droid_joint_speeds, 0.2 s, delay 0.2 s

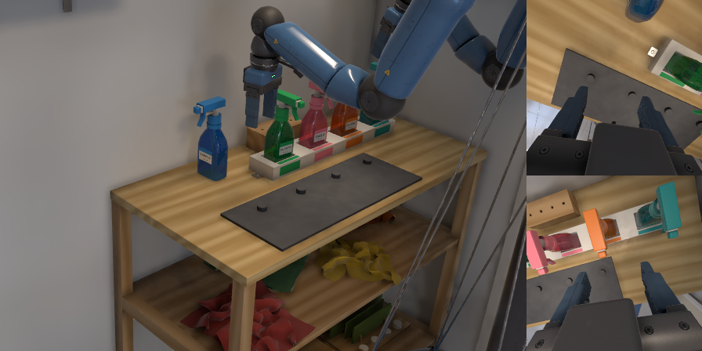R joints 0 7 123 0 -113 6, 494 -217 302, 29 0 -96, -11 -99 -4, 70. L joints 4 15 96 0 -111 10, 518 244 213, 0 0 -100, 24 -97 0, 70. Torso joints 832. Base. Camera -515 1377 828, 59 -67 -45, -72 -69 7

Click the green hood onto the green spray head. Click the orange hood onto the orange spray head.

done
